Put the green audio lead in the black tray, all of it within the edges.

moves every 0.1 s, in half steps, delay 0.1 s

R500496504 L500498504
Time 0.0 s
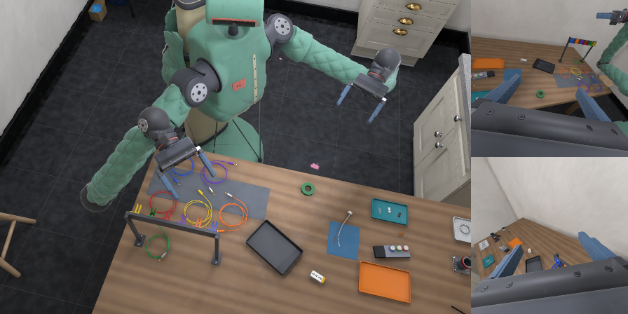C560 R485734359556528422419499441110e388824393 L615757442446540426418496557110e683836544

R500494504 L500494504
R500490504e500496500 L500490504e498498496
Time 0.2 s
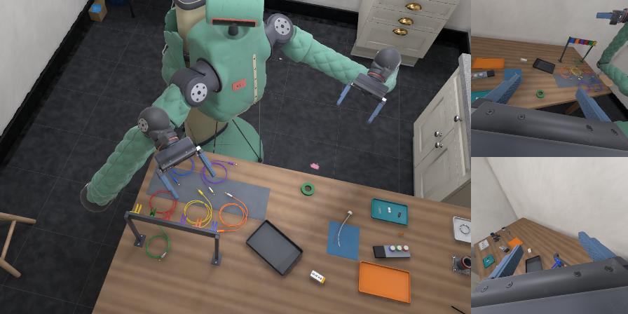C560 R485734359556528422419499441110e388824393 L615757442446541426418496557110e683836544

R500484504e502490500 L500484502e498492496
R500476504e502484500 L500478502e498484498
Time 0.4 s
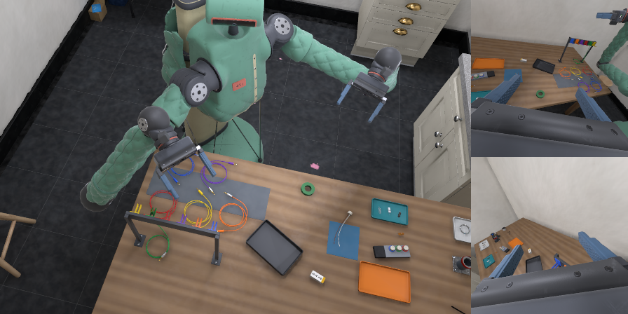C560 R485733359556528422419499441110e388823393 L615756442446541426418496557110e683835544

R500470504e500478502 L500472504e498478498
R500464504e500472502 L500466504e498472498
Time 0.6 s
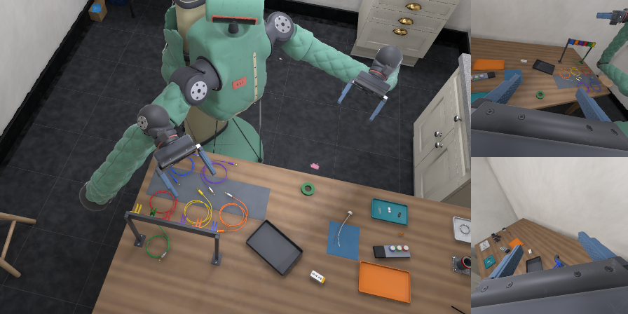C560 R485731359556528422419499441110e388821393 L615753442446541426418496557110e683833544

R500460504e500464502 L500458504e498466498
R500454502e500460500 L500454504e498460496
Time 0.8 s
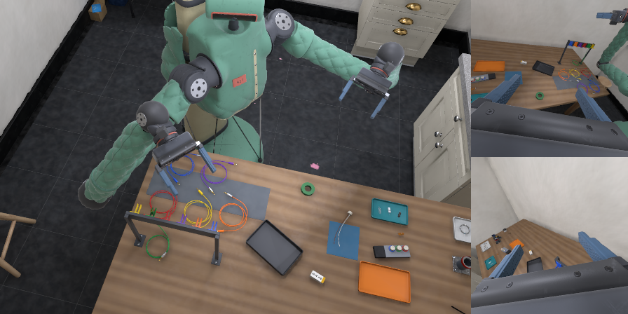C560 R485727359556528422419499441110e388818393 L615749442446540426418496557110e683830544

R500448502e496452500 L500448504e500456494
R500444504e494446500 L500446502e500454492
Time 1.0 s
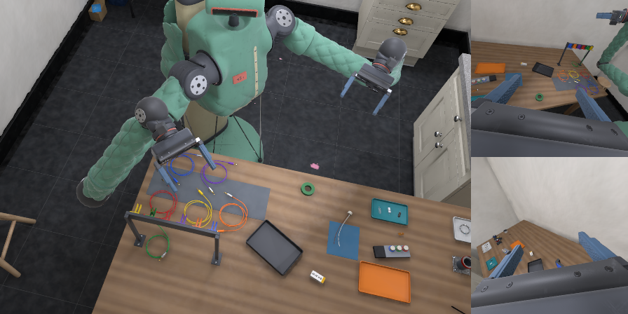C560 R485720359556528422419499441110e388810393 L615743442446540426418496557110e683822544

R498448504e496452500 L500450504e498458494
R498452504e498458500 L500454504e498462496
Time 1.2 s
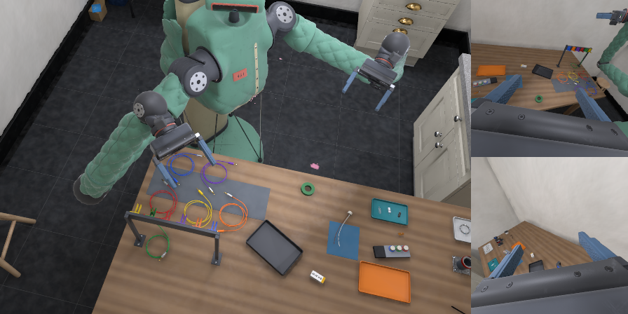C560 R485716359556528422419499441110e387807393 L615738442446541426418496557110e683819544

R500460504e502466500 L500460504e498466498
R500458504e500464500 L500460502e498466498
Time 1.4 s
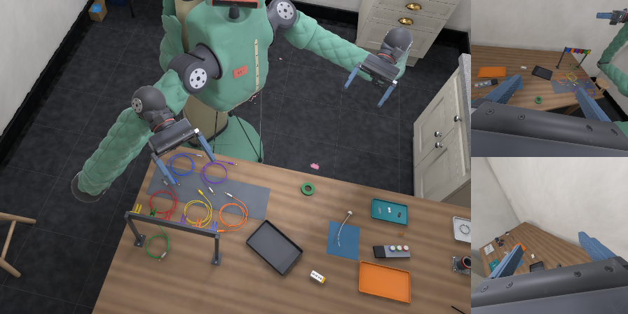C560 R485711359556528422419499441110e387802393 L615734442446540426418496557110e683815544

R500458504e500462500 L500460502e498466496
R500458504e498462500 L500458504e498466496
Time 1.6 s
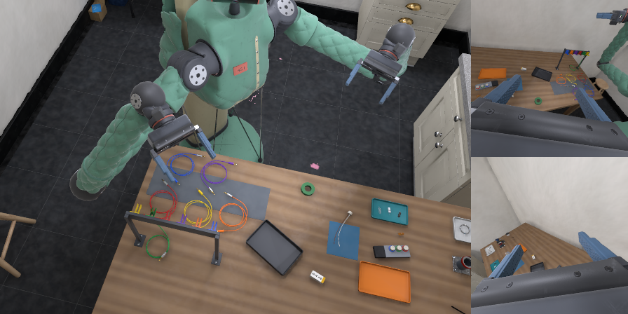C560 R485707359556528422419499441110e387798393 L615730442446541426418496557110e683810544

R500458504e500464502 L500460504e498466496
R500460504e502468500 L500462504e496468498
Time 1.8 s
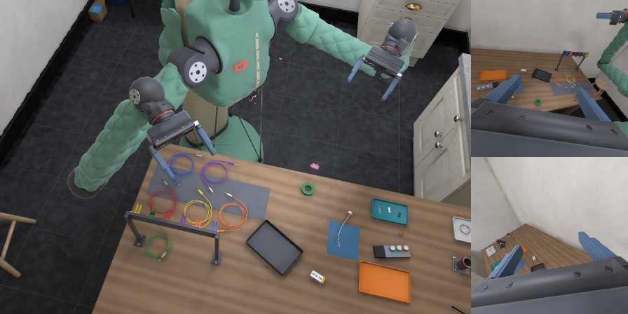C560 R485703359556528422419499441110e387793393 L615725442446540426418496557110e683806544

R500456504e500462500 L500456504e498464496
R500458504e498462500 L500458504e498466496
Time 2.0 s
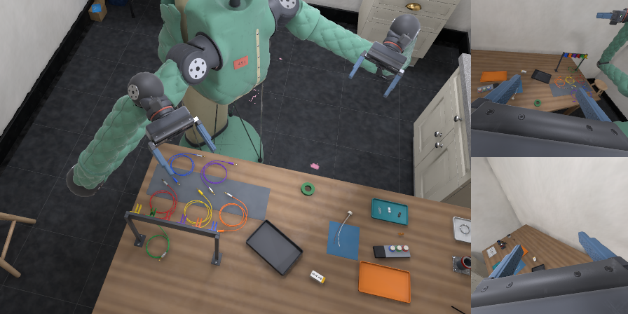C560 R485699359556528422419499441110e387789393 L615721442446540426418496557110e683802544

R500460504e500466502 L500462504e498468498
R500458504e500464500 L500460504e498466498
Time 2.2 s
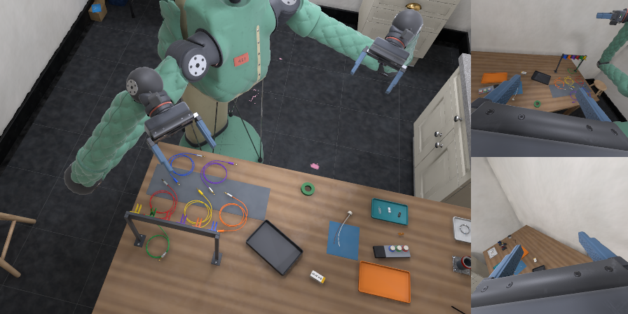C560 R485694359556528422419499441110e387783393 L615716442446541426418496557110e683796544

R500456504e500460500 L500456504e498464496
R500456504e500460500 L500456504e498464496
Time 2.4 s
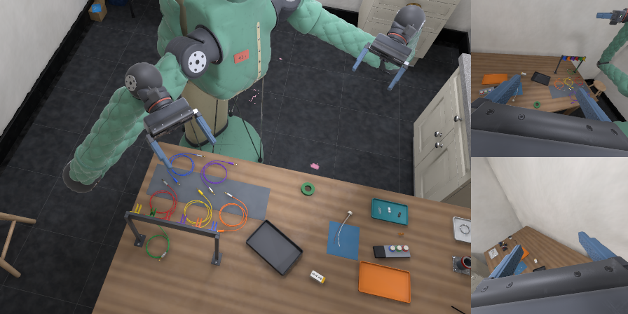C560 R485690359556528422419499441110e387781393 L615712442446540426418496557110e683793544

R500458504e500464500 L498460504e498466496
R500462504e500468502 L500462504e496470496
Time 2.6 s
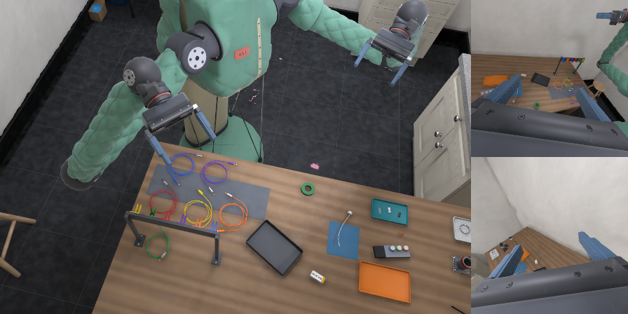C560 R485686359556528422419499441110e387776393 L615708442446540426418496557110e683789544

R500456504e500462502 L500456504e496464496
R500452504e500456500 L500452504e498458498
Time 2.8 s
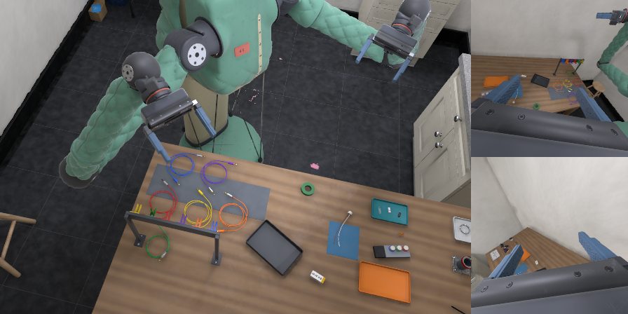C560 R485681359556528422419499441110e387770393 L615703442446540426418496557110e683783544

R500450506e498454500 L500452504e498458496
R500454506e500460500 L500456504e498462496
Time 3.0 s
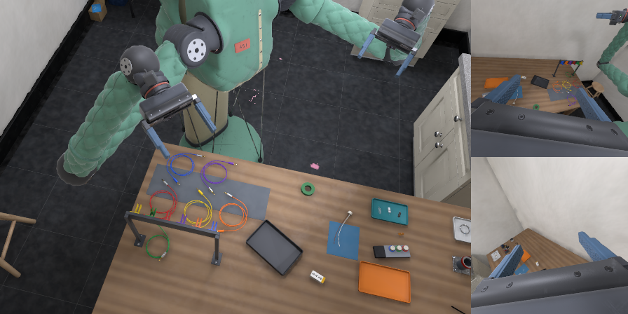C560 R485676359556528422419499441110e387765393 L615698442446541426418496557110e683777544

R500452504e500458500 L500454504e498462496
R500452502e500458500 L500454504e498460496
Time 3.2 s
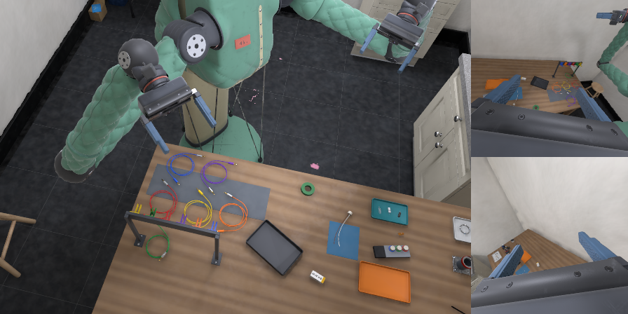C560 R485672359556528422419499441110e387762393 L615694442446541426418496557110e683775544

R498458504e500462502 L500458504e498464496
R500458506e498462502 L500458504e498464496
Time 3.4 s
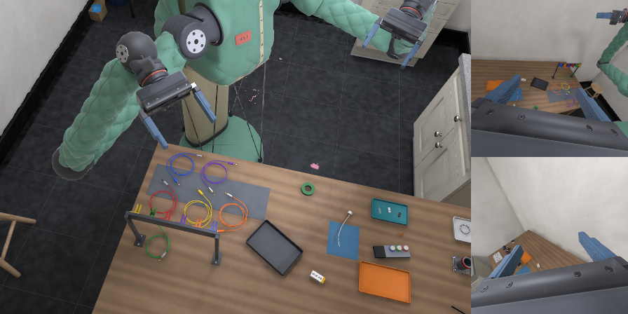C560 R485667359556528422419499441110e387757393 L615689442446541426418496557110e683770544

R500454504e500458500 L500456504e498462496
R500454504e500460500 L500456504e498462496
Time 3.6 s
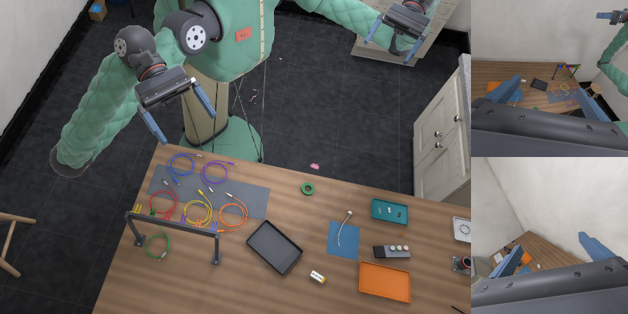C560 R485663359556528422419499441110e387753393 L615685442446541426418496557110e683766544

R500456504e500460500 L500456504e498464496
R500458506e500464500 L500458504e496466494
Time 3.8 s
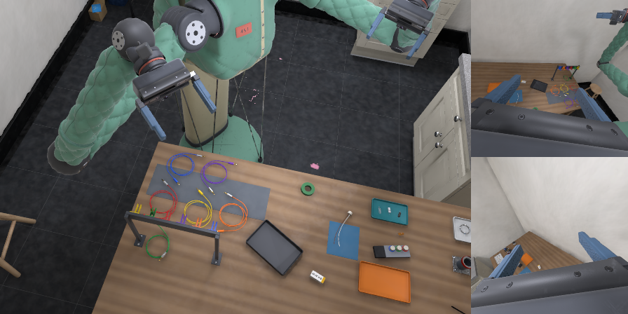C560 R485657359556528422419499441110e387746393 L615679442446540426418496557110e683759544

R500456504e500460500 L500456504e496464494
R500456504e500460500 L500458504e498464496
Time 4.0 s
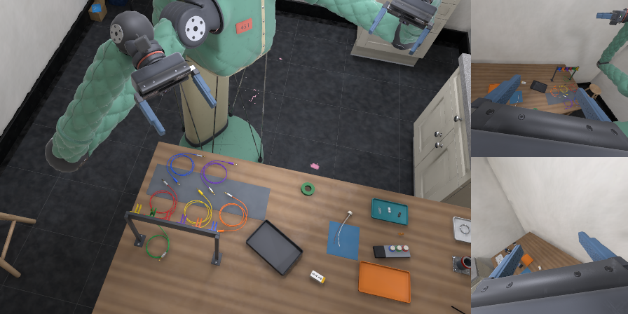C560 R485654359556528422419499441110e387744393 L615676442446540426418496557110e683757544

R500458504e498462500 L500458504e498466496
R500458506e500464502 L500460504e498466496
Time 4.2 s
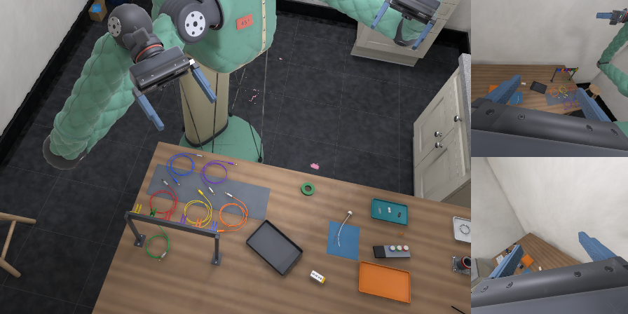C560 R485648359556528422419499441110e387738393 L615670442446540426418496557110e683750544

R498456506e500460500 L500456506e498464496
R500456504e500462500 L500458506e498464496
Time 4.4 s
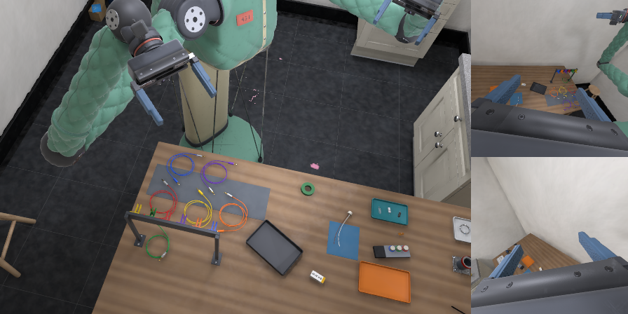C560 R485644359556528422419499441110e387733393 L615666442446540426418496557110e683746544

R500460504e500464502 L500460504e496468496
R500462504e504470502 L500464504e496468498
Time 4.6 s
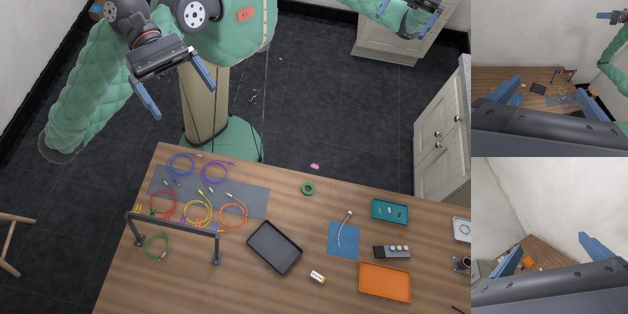C560 R485641359556528422419499441110e387731393 L615663442446541426418496557110e683744544

R500470506e506478500 L500470504e496474500
R500476506e502482502 L500476504e496482498
